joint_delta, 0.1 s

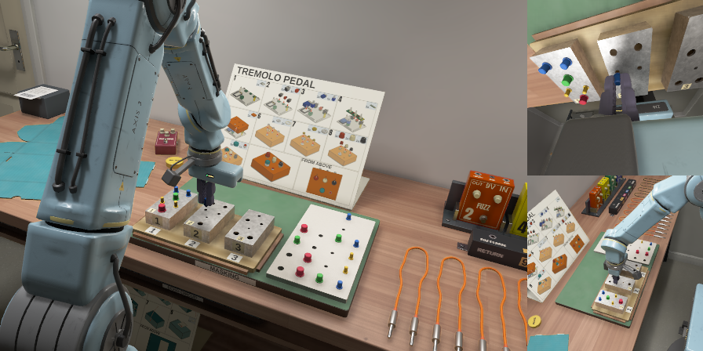R joints -9 26 0 117 -11 43 -1, 495 74 953, 1 1 -100, -1 -100 -1, 7. Torso joints 520. Base. Camera -200 -325 1441, 82 32 -47, 39 -92 6

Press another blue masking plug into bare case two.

R500501500501501497501493
